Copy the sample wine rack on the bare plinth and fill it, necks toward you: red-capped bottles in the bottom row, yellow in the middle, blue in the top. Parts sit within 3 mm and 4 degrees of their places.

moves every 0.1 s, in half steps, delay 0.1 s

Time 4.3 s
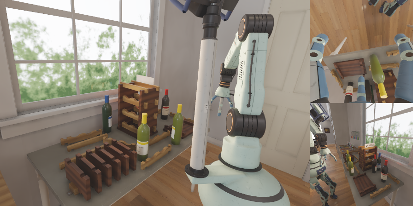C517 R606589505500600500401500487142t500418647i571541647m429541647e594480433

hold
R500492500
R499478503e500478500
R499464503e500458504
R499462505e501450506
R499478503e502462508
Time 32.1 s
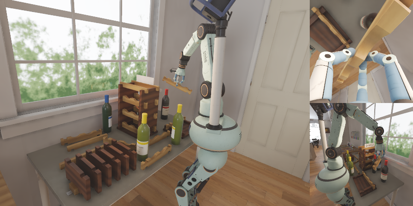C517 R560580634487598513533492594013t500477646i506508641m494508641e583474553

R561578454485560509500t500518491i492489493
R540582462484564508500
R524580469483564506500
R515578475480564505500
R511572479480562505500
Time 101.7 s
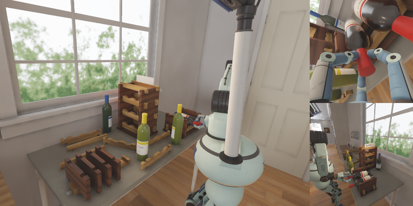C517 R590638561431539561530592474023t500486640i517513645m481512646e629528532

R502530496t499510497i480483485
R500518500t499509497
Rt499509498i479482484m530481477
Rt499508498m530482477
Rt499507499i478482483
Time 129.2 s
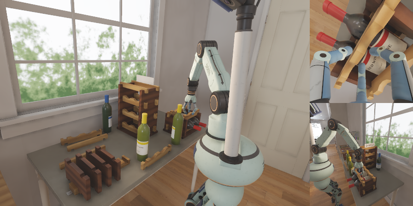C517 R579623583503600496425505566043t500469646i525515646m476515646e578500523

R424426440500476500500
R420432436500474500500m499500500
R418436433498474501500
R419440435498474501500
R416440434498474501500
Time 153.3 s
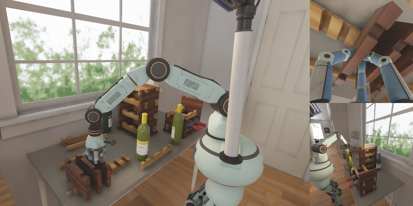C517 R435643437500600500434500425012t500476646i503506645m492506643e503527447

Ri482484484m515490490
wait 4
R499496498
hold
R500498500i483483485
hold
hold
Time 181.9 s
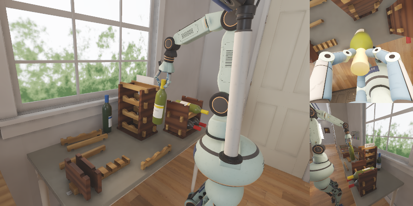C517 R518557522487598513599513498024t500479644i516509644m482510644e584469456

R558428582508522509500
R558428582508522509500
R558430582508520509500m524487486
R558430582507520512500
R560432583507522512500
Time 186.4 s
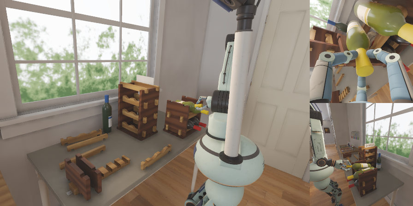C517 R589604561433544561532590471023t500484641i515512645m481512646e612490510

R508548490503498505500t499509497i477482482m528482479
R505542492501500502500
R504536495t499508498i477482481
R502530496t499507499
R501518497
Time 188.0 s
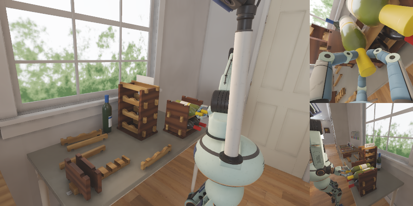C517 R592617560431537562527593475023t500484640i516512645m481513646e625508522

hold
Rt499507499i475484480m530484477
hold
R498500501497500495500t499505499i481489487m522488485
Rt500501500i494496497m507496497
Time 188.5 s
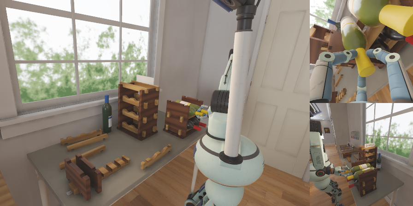C517 R592617560430535563526594476024t500482642i516511645m482512646e627509522

Rt500498500i501500500m499500500
Rt500496501i503501500m497501500
Rt500493501i506502499m495502499
Rt500490503i510503500m492502499
Rt500491503i510503501m493502500
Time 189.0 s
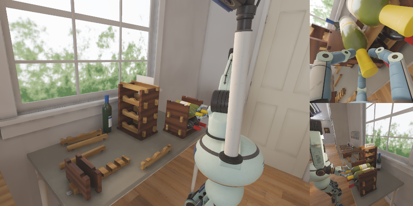C517 R592617560431537562527593475035t500477643i521514645m477515646e626508522

Rt500493502i506502501
R502494499499498498500t500492502i506502501m495502501
R508472493495496496500
R510450485496490493500
R496438474496468489500t500498500
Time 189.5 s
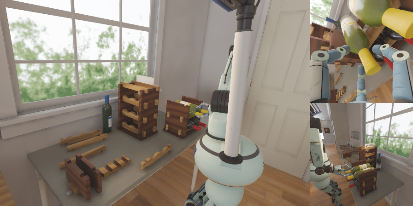C517 R593613558430540560530592474056t500465647i531518647m469518647e624504519

R479440461493448481500
R464460452493440476500
R451482446496436474500
R444502445499436475500
R441516445502436476500
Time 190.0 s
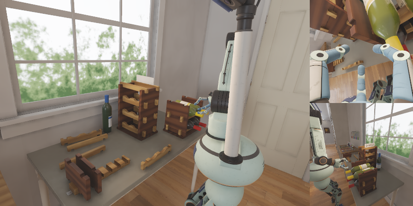C517 R584603545420557520557582493058t500463647i532518647m468518647e612488507

R440524447504434476500
R440530450507434477500
R439532453510436478500
R438532451514436480500
R440534450516438481500
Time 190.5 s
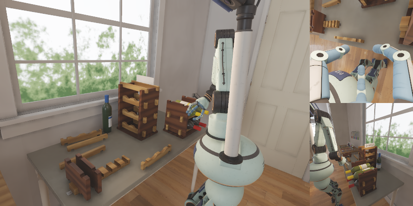C517 R567611530436574480565566537058t500463647i532518647m468518647e595486509

R440534450517438482500
R440532450520438486500
R438532451522438489500
R438532451523440491500
R441532452524440493500
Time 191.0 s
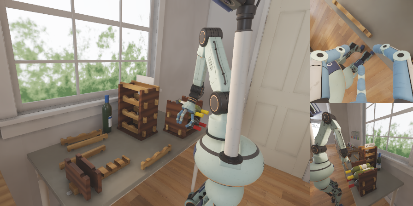C517 R551621515465587465537547580058t500463647i532518647m468518647e575485506

R441532452524438497500
R438534451524438502500
R438534451524438504500
R439532453523440507500
R437532454524440509500
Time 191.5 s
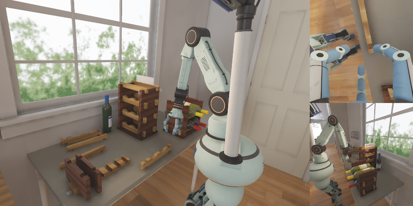C517 R534631502485595473483525595058t500463647i532518647m468518647e555487499

R437532454522440510500
R440532455520438514500
R442534458516442516500
R450536463513452513500
R458536469509466511500
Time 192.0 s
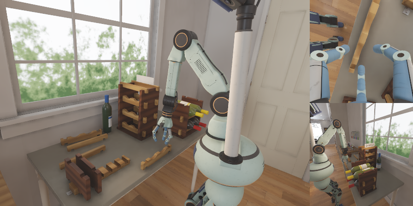C517 R517640489487598484432503573058t500463647i532518647m468518647e538493491

R473534482503482510500
R487530494
R496516500501498502500
hold
hold
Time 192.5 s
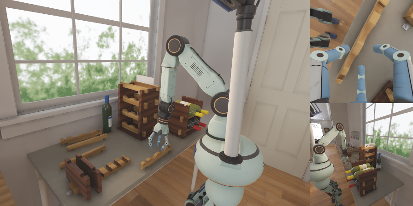C517 R512648486485598485424498564058t500463647i532518647m468518647e529500490

R498522501497500499500t500502500i499500500m502499500
R497544499495500499500t500506499i493496498m508496498
R498550501t500505500i496498500m504498500
R498548501499500498500t500505499i493496499m507496498
R500542500t500503501i498499501m503498501
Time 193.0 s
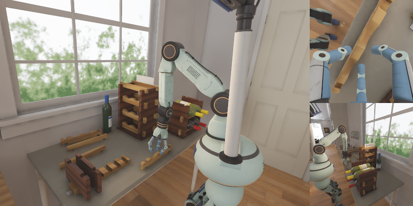C517 R512657486485597483424500564048t500468646i528516646m473516646e524508494

R500536500t500504501i497498501m503498501
R500520500t500504501i497499501m502499501
R500506500t500506498i492496498m507496498
Rt500513495i484491493m516491493
Rt500503500i496498500m504498500
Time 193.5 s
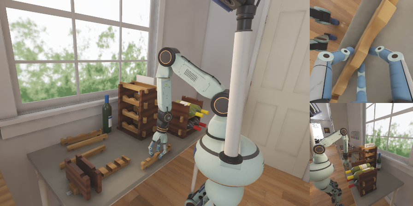C517 R512663486486598483423500564032t500475646i520512646m480512646e520515497

Rt500497501i500499502m496502502
Ri501499503
Ri498498501
Ri496497500
Ri495497499
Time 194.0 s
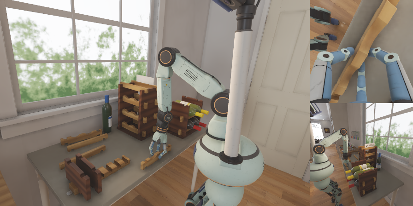C517 R512663486486598483423500564030t500474646i516510647m479512646e520515497

Ri495497499
Ri495497500
Rt500503499i496497498m504497498
Rt500511496i488492492m514492494
Rt500518492i481488485m521488488
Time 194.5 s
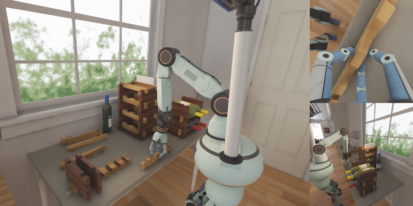C517 R512663486486598483423500564024t500474646i511507646m481511645e520515497

Rt500518492i482487486m519489489
Rt500519492i485487489m512491493
Ri488486490m511492493
hold
hold
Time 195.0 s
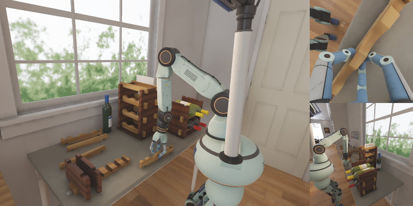C517 R512663486486598483423500564013t500477646i503508643m491507642e520515497

R504472502
R510442508
R526424524
R540420539i489485489
R552422551497498499500
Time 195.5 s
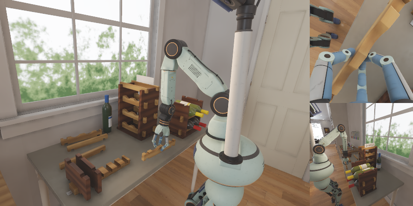C517 R516650490486598483423500564013t500477646i503508643m492507642e528504495

R561426559
R565432561499498498500
R567434565499498498500i489484489
R570432565498498497500
R570432565
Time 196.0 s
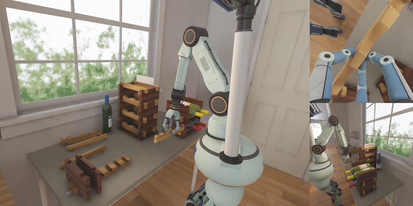C517 R533630506486597481422501563012t500477646i503508643m492507642e552487496

R570432565500498496500
R568432566t500519491i490483490
R568432566499496498500
R569432568
R569432568498498497500
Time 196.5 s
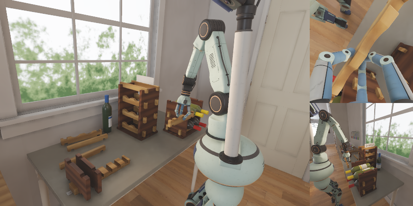C517 R553611524488597481421502561012t500477646i503507643m492507641e570478490

R568432566498498497500
R569430568
R565432566499498498500
R560438562i491482489
R552448551499498498500
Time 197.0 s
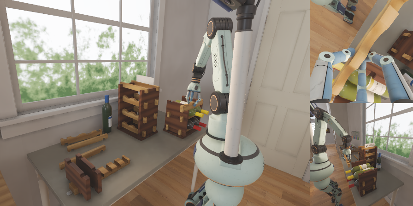C517 R572592542489597480420504560012t500477646i503507643m492507641e578476488

R536464537
R522478522
R508490509
R502496503
hold
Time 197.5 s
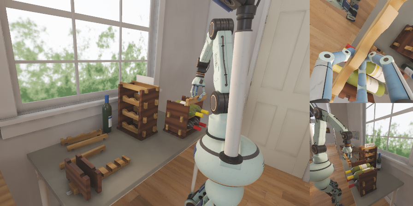C517 R579584549490597479420504560012t500477646i504507643m492507641e581476490

hold
hold
Rt499519491i492481490
hold
hold
R500500500
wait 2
B501500500
B508500500
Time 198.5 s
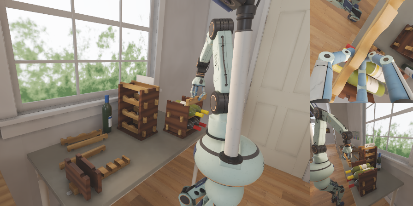C517 R579585549490597479420505560012t500477646i504507643m492507641e581476490

B521499500
B536499500
B548499499
R490502503 B554498499
Rt499519491i493480490 B557498499
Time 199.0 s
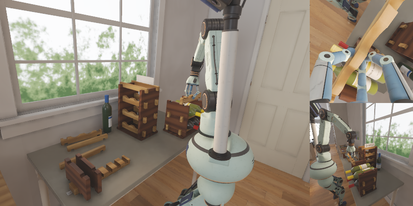C517 R567585556490597479420504560012t500477646i504507643m492507641e569476497

B555498500
B548499500
B537499500
B524499499
hold
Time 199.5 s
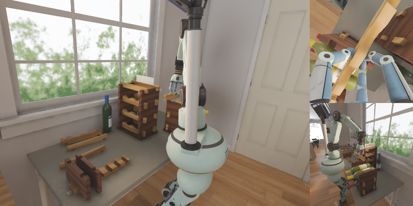C517 R541585570490597479420505560012t500476646i505506643m493507641e544476510

hold
hold
hold
hold
hold
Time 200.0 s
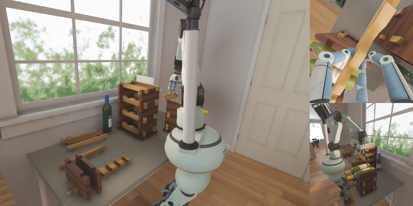C517 R541585570490597479420504560012t500476646i505506644m493507641e543476511

hold
hold
R513502525
R527506556
R542508585500498500500t499520490i493481490
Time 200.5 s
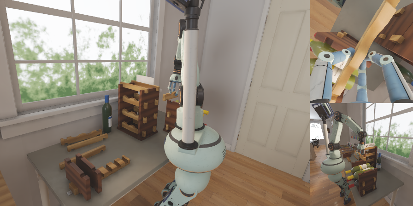C517 R541585572490597479420505560012t500476646i505506644m493506641e543477513

R552512602499496498500
R553514608501496497500
R550518603501496497500
R535528574
R521536543t500519492i484488487
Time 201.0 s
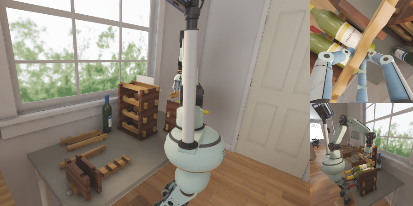C517 R554588599492597478418506558012t500476646i505506644m493506641e549490535

R509524518
hold
hold
Ri486486488
hold
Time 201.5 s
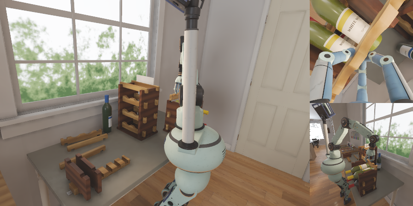C517 R557593605492597478418506557012t500477646i504507643m493507641e551495541

R500502500503502501500
R499506498504504502500
R501510497507508503500
R502510499
R500510500
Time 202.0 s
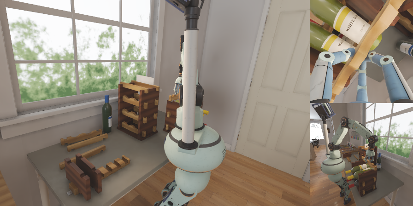C517 R557595604490598482421503561012t500477646i504507643m493507641e551494540

R500512500
R500510500
R500510500i487485488
R500510500
R500510500
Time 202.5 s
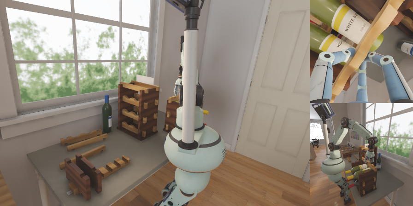C517 R557598604490598482421503561012t500477646i504507643m493507641e551495541

R498510501
R499510503
R501510502
R501508502
hold
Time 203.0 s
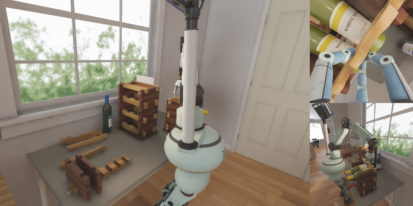C517 R557601605490598482421503561012t500477646i504507643m493507641e551496542

hold
R498502501t500510496i492492494m506495496
Rt500501500i499499500m501499500
R500502500t500498500i502501500m498501500
Rt500497500i503502500m497502500
Rt500495499i511505500m493503501
Rt500495500i518506502m490504503
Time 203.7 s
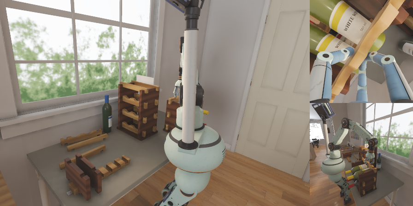C517 R557601605490598482421503561018t500473646i506509644m490508641e551496542

R500500500t500498500m490504504
Rt500503500i509502502m492503503
R499488498t500499500i507503501m491504502
R496462493i505502501
R490434480m495503501
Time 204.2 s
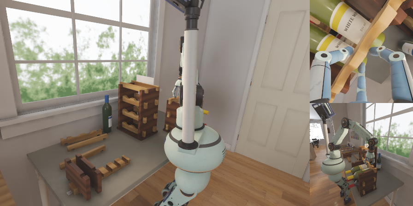C517 R557599604490598482421503561041t500470646i524515646m476514646e551496542

R480412459501498502500
R467402445502498503500
R458402441i501500500
R452404443499500503500m499500500
R445404444498500504500
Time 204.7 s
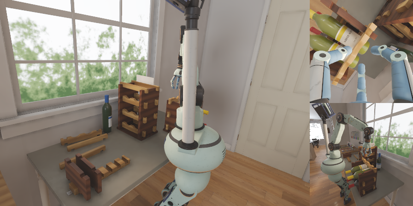C517 R549574592488598484420500560047t500469646i527516647m473516647e547482524

R441404445498500504500
R436410448496500505500
R427416448496502505500
R416428450
R405444450497502502500
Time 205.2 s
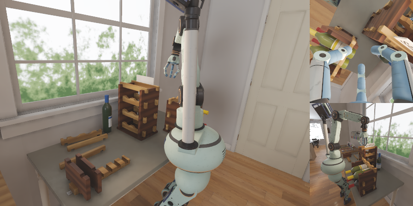C517 R531550577485597483421499561048t500469646i528516647m472516647e542473504

R395458449496502505500
R393470450496502505500
R389476452496502505500
R387478452496502505500
R387482452496504505500
